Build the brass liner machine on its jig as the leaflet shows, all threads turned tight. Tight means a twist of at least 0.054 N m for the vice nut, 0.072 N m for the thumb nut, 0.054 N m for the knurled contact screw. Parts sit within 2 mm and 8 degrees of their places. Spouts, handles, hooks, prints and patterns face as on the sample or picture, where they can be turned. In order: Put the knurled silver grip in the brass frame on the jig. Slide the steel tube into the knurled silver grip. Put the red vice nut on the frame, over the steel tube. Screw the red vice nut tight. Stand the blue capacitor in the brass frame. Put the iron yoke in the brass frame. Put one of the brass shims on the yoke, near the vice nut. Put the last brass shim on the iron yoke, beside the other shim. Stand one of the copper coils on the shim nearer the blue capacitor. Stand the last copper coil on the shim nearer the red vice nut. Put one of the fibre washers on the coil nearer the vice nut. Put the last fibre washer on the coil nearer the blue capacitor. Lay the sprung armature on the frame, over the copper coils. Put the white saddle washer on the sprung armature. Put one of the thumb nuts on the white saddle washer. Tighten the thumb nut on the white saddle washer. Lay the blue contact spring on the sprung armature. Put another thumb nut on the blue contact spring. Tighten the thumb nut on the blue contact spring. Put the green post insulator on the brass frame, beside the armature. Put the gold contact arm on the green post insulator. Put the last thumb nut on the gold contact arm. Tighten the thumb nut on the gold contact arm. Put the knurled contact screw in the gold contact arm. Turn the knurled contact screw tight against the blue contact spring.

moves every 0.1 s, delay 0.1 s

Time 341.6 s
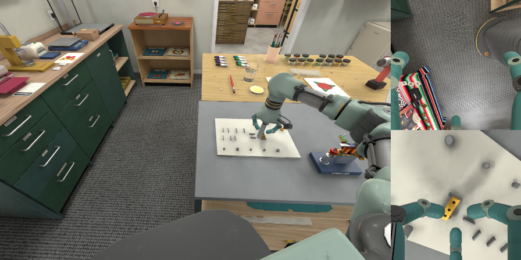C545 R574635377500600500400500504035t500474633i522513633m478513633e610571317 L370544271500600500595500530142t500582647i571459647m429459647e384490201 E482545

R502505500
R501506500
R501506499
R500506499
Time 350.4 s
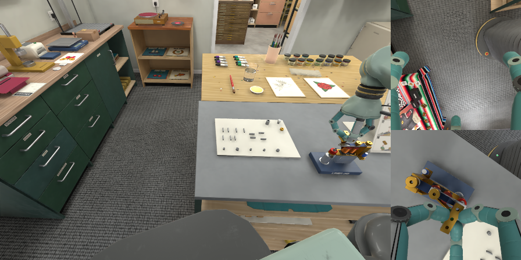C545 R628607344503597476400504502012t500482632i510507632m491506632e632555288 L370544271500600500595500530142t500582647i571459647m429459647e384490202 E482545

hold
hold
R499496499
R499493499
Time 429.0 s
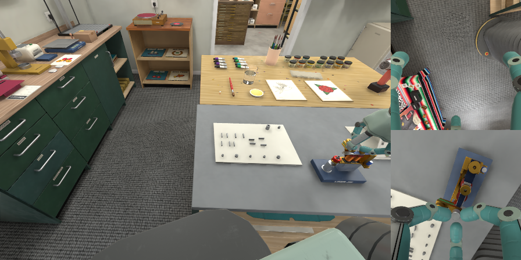C545 R627605333501599514486514402015t500484633i513508633m487508633e639572260 L370544271500600500595500530142t500582647i571459647m429459647e384489202 E482545

R499499499500437491500
R499500499500455493500
R500503498
hold
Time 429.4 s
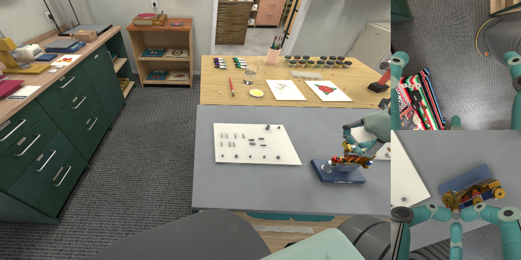C545 R627605333501599514557511419015t500484633i513508633m487508633e638576262 L370544271500600500595500530142t500582647i571459647m429459647e384489202 E482545

hold
R500499499
R499499499500500500500
hold
Rt500505500i496497500m503498500
R500498499i495497500m504497500
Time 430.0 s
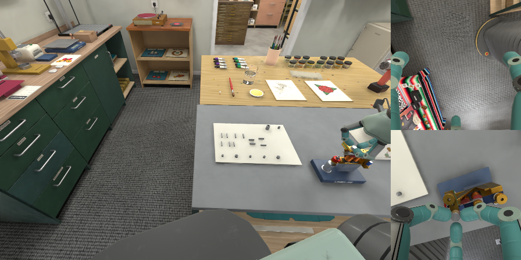C545 R627606333501599514562511422015t500484633i513508633m487508633e637577261 L370544271500600500595500530142t500582647i571459647m429459647e384489202 E482545

Rt500505500i495497499m504497500
Rt500500499i499499499m504497500
Rt500501499i497498498m502499499
Rt500504497i495497496m504498496
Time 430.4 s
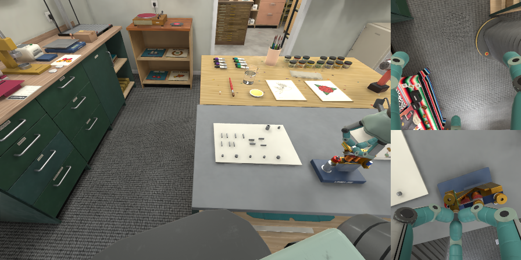C545 R627606333501599514562511422008t500487633i510506633m490506633e638577262 L370544271500600500595500530142t500582647i571459647m429459647e384489202 E482545

R500499499500504501500
R500499499500522503500t500503498i496498497m503498497e501497500
R500499499500544506500
R500499499500560508500i496498498e503489497
R500499499500566509500t500503498
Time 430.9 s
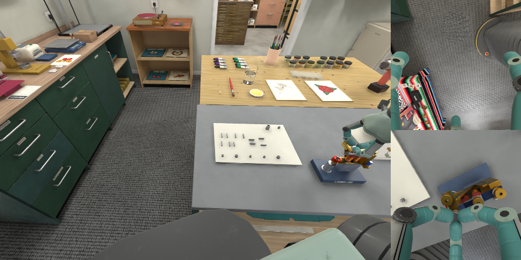C545 R627606333501599514535513407008t500488633i510506633m490506633e638574261 L370544271500600500595500530142t500582647i571459647m429459647e384489202 E482545

R500499499501567510500t500504498i495498498m504498497e503488495
R500499499501567509500t500504497
R500499499501567509500m505497496e502490497
R500499499500567509500i496497498
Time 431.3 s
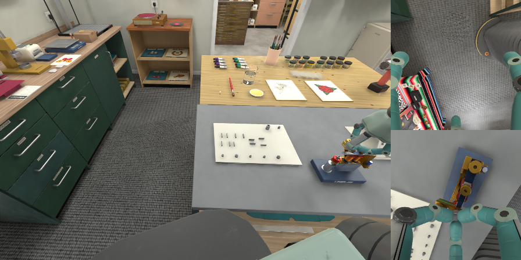C545 R627606333500599514466513407008t500488633i510506633m490506633e639571259 L370544271500600500595500530142t500582647i571459647m429459647e384489202 E482545

R499499499500567510500e502490497
R499500499500567510500
R500500499501568510500e501491499
R500499499500568509500
